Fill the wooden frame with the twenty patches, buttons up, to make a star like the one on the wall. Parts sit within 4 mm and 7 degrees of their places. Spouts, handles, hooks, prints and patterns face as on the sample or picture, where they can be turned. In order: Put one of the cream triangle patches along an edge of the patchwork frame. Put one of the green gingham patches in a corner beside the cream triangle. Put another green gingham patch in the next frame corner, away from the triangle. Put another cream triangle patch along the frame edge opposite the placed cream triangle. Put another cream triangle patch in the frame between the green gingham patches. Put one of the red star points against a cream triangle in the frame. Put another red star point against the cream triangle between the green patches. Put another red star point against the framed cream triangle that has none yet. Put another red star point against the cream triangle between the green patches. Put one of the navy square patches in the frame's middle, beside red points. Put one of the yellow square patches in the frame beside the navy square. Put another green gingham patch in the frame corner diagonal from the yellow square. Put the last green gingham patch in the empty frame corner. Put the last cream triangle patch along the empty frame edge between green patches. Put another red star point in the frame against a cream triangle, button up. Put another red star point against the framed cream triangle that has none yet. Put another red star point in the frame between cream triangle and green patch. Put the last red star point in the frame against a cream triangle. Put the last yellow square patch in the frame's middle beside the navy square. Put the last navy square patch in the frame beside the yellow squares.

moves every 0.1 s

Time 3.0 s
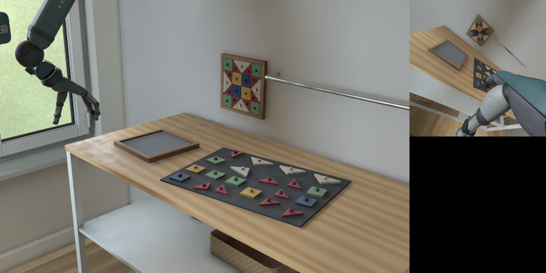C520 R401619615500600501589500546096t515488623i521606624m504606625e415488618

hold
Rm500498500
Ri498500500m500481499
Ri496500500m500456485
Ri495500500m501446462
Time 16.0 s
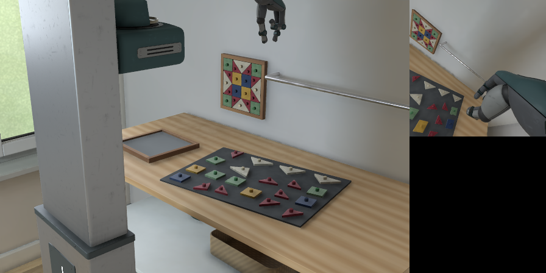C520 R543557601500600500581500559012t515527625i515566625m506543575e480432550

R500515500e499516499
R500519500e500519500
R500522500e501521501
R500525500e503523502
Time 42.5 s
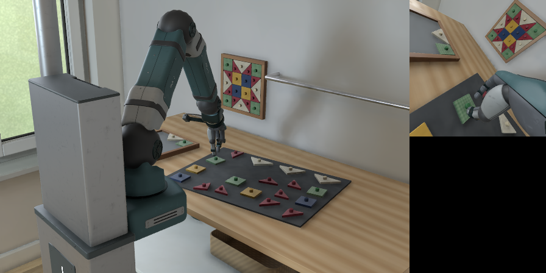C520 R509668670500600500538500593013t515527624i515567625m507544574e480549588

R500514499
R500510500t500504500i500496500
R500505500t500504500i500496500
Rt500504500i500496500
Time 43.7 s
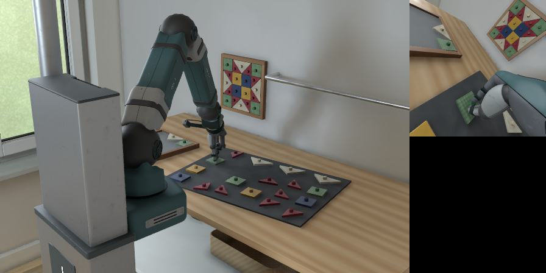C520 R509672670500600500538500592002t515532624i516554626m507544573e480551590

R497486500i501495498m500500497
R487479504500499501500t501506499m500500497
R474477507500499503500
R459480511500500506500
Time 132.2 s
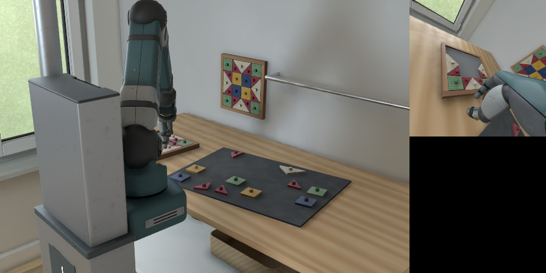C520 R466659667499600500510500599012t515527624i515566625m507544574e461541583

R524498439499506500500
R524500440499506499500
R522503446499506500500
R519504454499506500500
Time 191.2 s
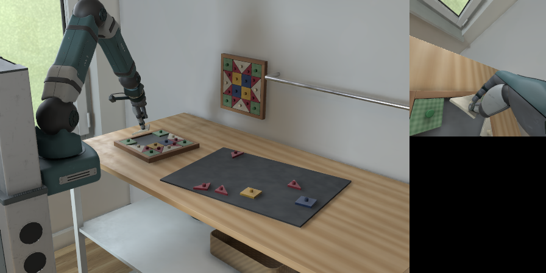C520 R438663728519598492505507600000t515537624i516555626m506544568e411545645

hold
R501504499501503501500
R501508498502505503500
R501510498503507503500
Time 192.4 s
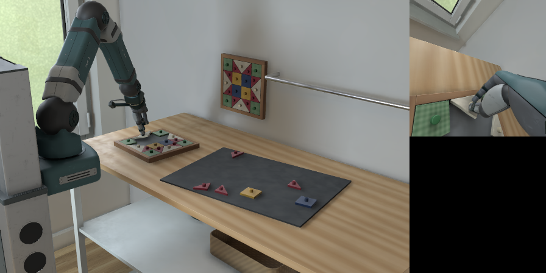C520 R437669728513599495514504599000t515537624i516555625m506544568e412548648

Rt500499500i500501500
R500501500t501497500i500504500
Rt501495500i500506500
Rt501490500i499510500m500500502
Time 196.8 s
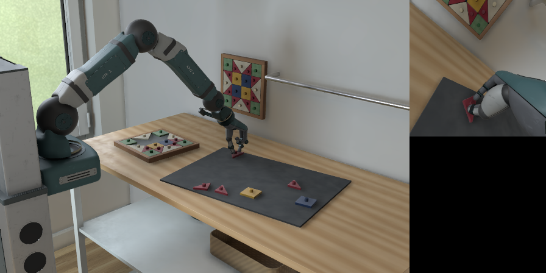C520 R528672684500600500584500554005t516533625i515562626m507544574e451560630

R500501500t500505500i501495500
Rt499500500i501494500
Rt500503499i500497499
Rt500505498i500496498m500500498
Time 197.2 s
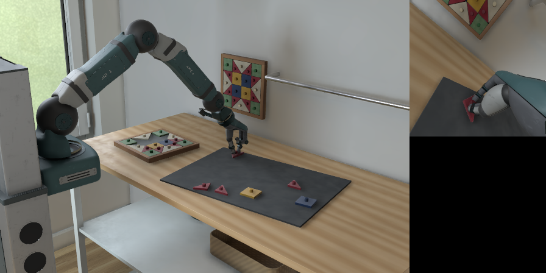C520 R528672684500600500584500554001t515534625i516558626m507544574e451560630

Rm500500497
Rt500506499i501495499m500500497
Rm500500497
R500500500
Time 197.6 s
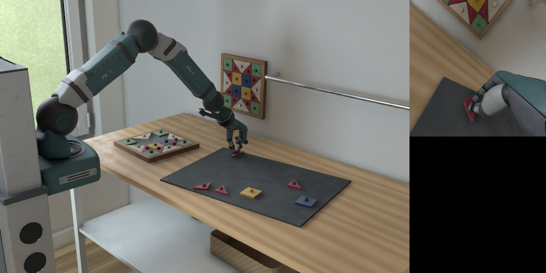C520 R528672684500600500584500554000t516536625i516557626m507544571e451560630

R499494500
R497487502500499500500
R485479510500496500500
R471478518499493500500
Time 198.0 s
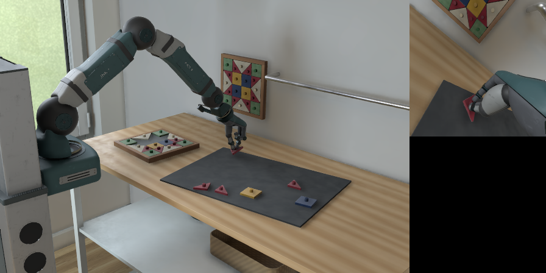C520 R526667686500600500583500556000t515537625i516556626m507544569e448557629

R457480527498489499500
R447485533498486499500
R442490536498485499500
R441493537498484499500
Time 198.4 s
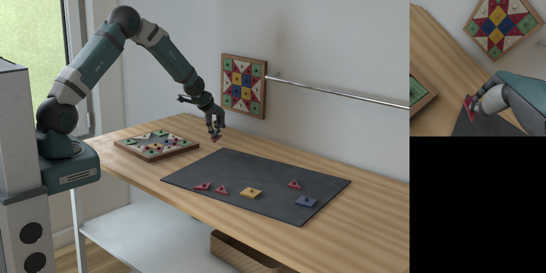C520 R506660698502600497571500570000t515537625i516556626m507544569e438549632

R441496537498484499500
R440498538498484499500t501505499i500496499m500500499
R439500538498483498500
R440502537498483498500
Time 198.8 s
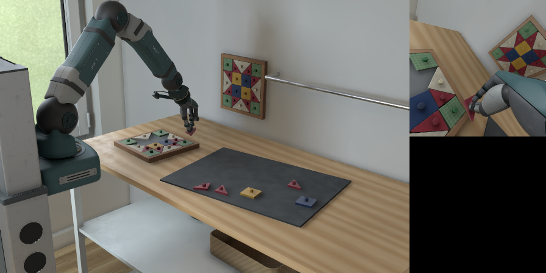C520 R482659713506600495553501585000t515538625i516556626m507544569e428546637

R444504534499485499500
R451506531499487499500
R461507524499490499500
R472507517500493500500
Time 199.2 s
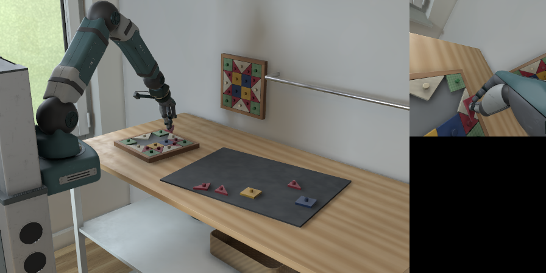C520 R463662725509599495535502594000t515538625i516556626m507544569e421548643

R482507511500496500500
R489507507
R495505503500499500500
hold
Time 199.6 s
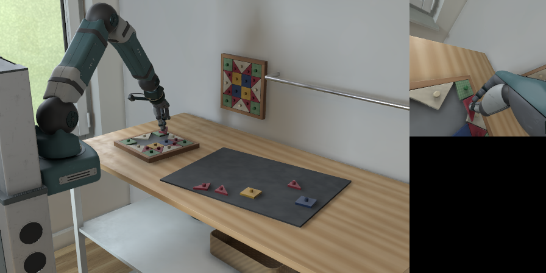C520 R458664728509599495531502595000t515538625i516556626m507544569e420549646

hold
hold
hold
R500505499
R500511498
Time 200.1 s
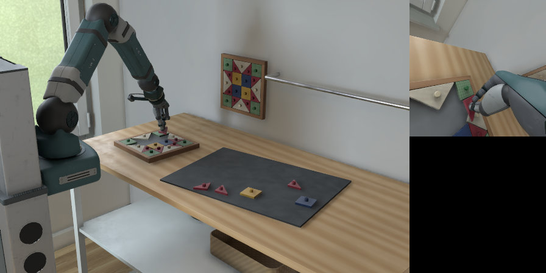C520 R458665728509599495531502595000t515538625i516556626m507544569e420549646

R500513498
R500510500
R501506502
R503503504
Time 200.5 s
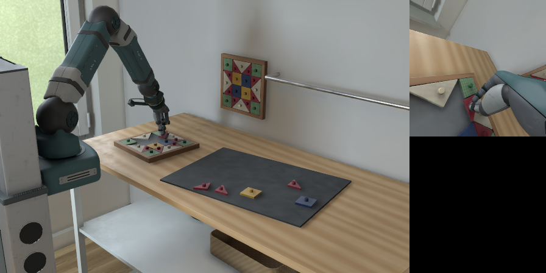C520 R458669728509599495531502595000t515538625i516556626m507544569e421552648

R503502504
R503501504
R502501503
R501501501t501503499i500497499
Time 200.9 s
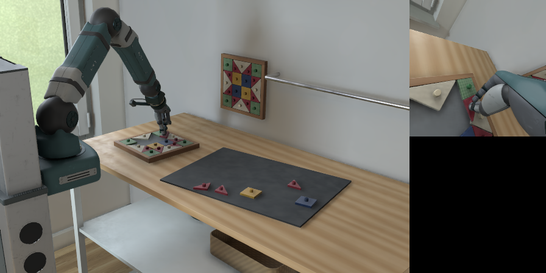C520 R459670730509599495531502595000t515538625i516556626m507544569e421553649

Rt500501500i500499500
Rt500499500i500501500
Rt500497500i500503500
Rt500495500i499506500
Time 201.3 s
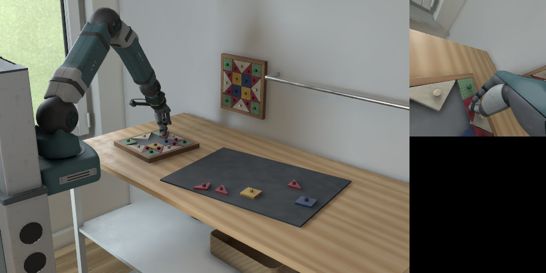C520 R459670730509599495531502595000t515536625i516557626m507544569e421553649

Rt500489499i499512499m500500502
Rt500492499i499513499
Rt500495500i499512500m500500502
Ri499505500m500500502
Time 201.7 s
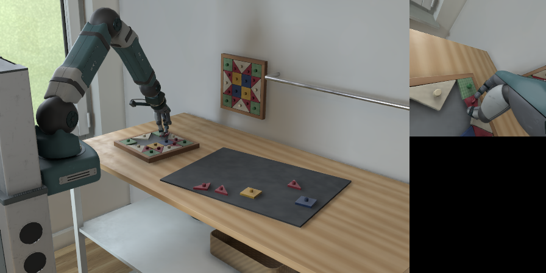C520 R459670730509599495531502595014t515527624i515569624m507544571e421553649

Rm500500502
Ri500499501m499500502
Ri500496501m499500502
hold
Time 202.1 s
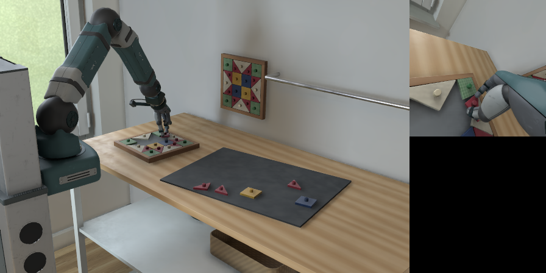C520 R459670730509599495531502595015t515527625i515570626m506544573e421553649

hold
Rm500500501
hold
hold
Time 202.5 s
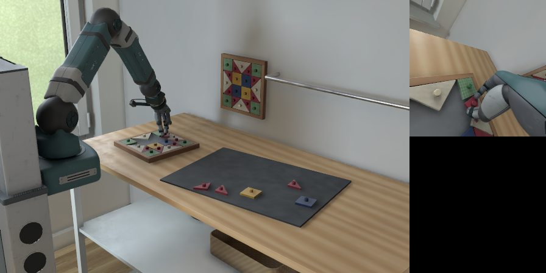C520 R459670730509599495531502595013t515527625i515567626m506544574e421553649

R500500499500495496500
R500500499501490492500t500506500i500494500
R500499500501490492500
R500499500501493494500t500506500i501493500
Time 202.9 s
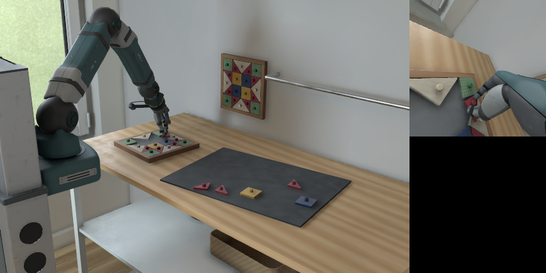C520 R459670730518598497522499598007t515531625i515563626m506544574e421552649

R500500499500496497500t500506500i501493500
Rt500501500i501493500
R500500500t500502499i500497499
Rt500505498i501495498m500500499
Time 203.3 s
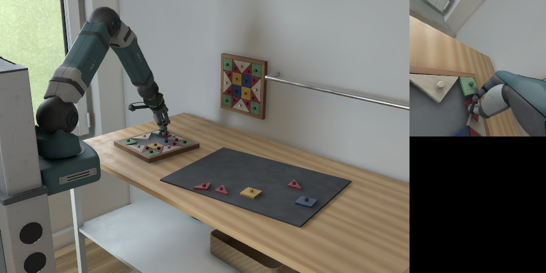C520 R459670729521598498518498598002t515533625i516557626m506544574e421552649

Rm500500497
Rt500505499i501496499
Rm500500497
Rm500500497
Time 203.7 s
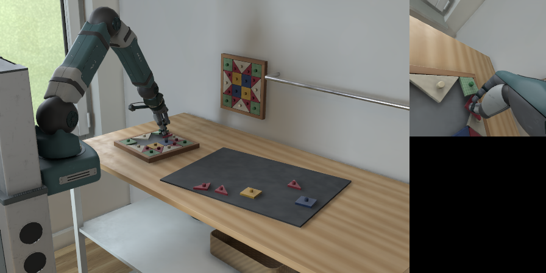C520 R459670729521598498518499598000t515537624i517555625m506544571e421552649

Ri500497499
hold
R500495500m500500499
R500489500
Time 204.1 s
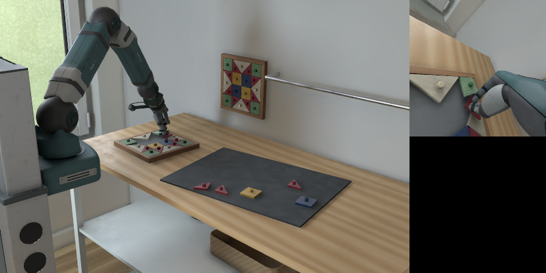C520 R459669729521598497518499598000t515537624i516555625m506544569e421552648

R499487499501505504500
R499490498502510508500
R499494498501512510500
R499497498501511509500
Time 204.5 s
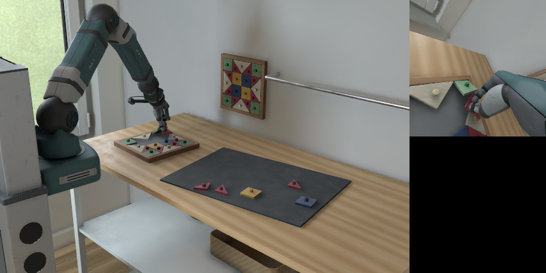C520 R458665729512599497530499596000t515537624i516555625m506544569e420550646

R499498498501509507500
R499500498501507505500
R500500499
hold
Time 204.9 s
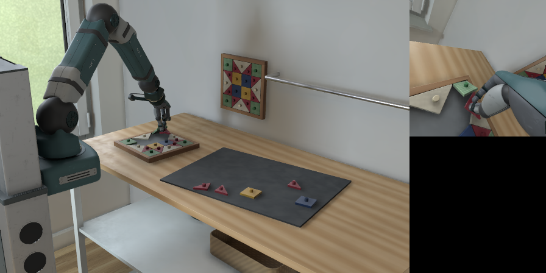C520 R458665728504600498539501592000t515537624i516555625m506544569e420549646

hold
hold
hold
R502502499503509505500
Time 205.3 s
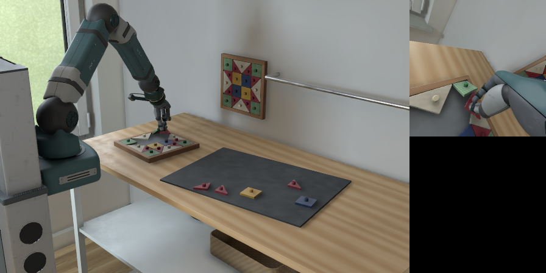C520 R458665728504600498539501592000t515537624i516555625m506544569e420549646

R503504499505518511500
R505504498507523515500
R505504498507524515500
R504505498505518511500
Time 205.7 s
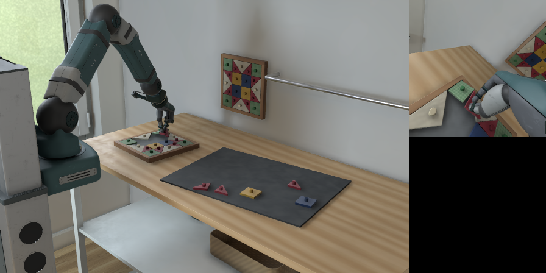C520 R459666728487599508564503577000t515537624i516555625m506544569e422550646

R502506499503510506500t501503499
R502505501
R502503503
R502501503
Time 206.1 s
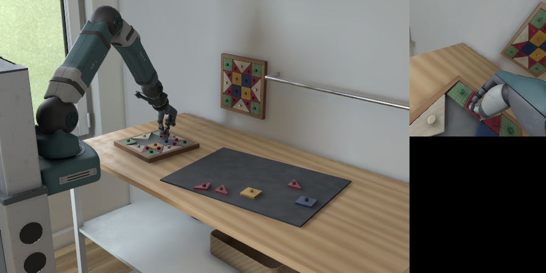C520 R459668729482598512570504571000t515537624i516555625m506544569e423551647

R501501503
R501503501
R500505500i500498500
R500504500t500501500i500499500
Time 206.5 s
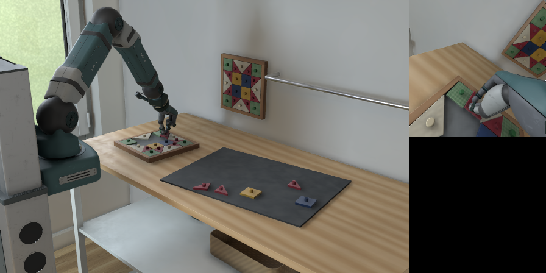C520 R460669729482598512570504571000t515537624i516555625m506544569e423552648

Rt500499500i500501500
Rt500496500i500503499
Rt500495500i499505500
Rt500491500i499510500m500500502
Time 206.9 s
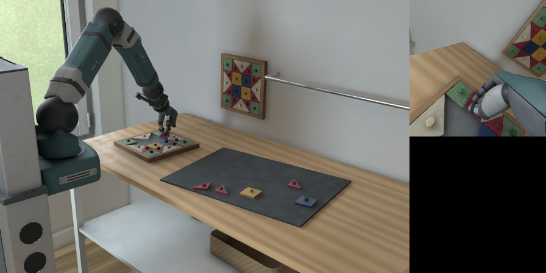C520 R460670730482598512570504571002t515534624i516557625m506544568e423553648

Rt500494500
Rm500500502
Rm500500502
Rm500500502
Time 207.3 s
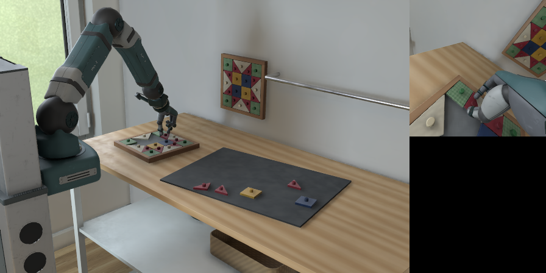C520 R460670730482598512570504571012t515528624i515565625m506544571e423553648

Ri500501500m500500502
Rm500500502
hold
Rm500500501
hold
R500499500
R500493499
R502485497500501500500
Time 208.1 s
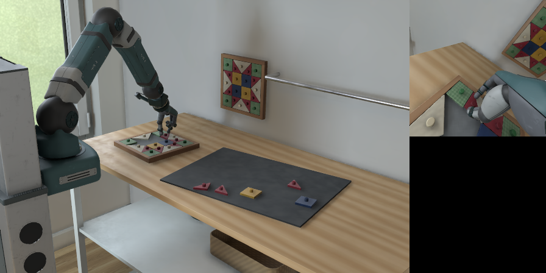C520 R460669729482598512570504571012t515528624i516566625m506544574e423552647

R507481484500502500500
R514480470500504499500
R520483454499505498500
R524486445498506497500
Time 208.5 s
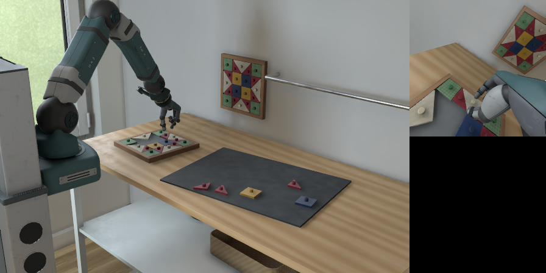C520 R465661718484598513574503568012t515528624i516566625m506544574e422545639

R525490439498506497500
R525493438497507497500
R525495437497508498500
R525496437497508497500
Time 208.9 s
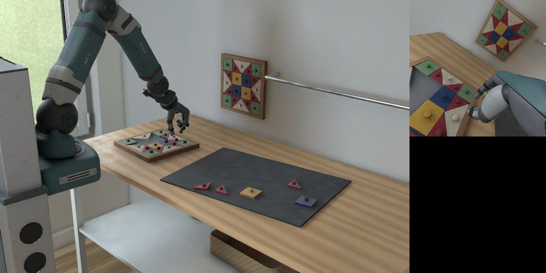C520 R474658693489599511580502560012t515528624i516566625m506544574e422537625

R524497436497508497500
R524498436497509497500
R523499435496510498500
R523500434496510498500
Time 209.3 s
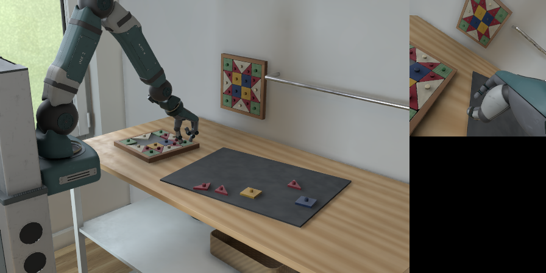C520 R483657668494599509587501549012t515528624i516566625m506544574e422533614

R522501434496511498500
R521502433496511498500
R520503433496512498500
R520504434496512498500
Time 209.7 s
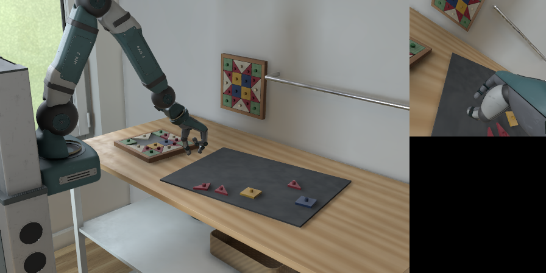C520 R491657642498600505594500535012t515528624i516566625m506544574e422531606

R517506438496511498500
R515507445497510499500
R511508456497508500500
R509508467498506500500
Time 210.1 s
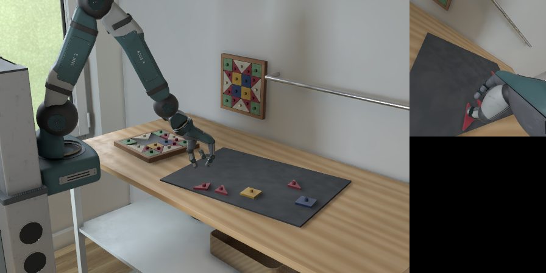C520 R496660620499600501598500521012t515528624i516566625m506544574e425532600

R506507479499504499500
R504507487
R502505493499501500500
R501502496
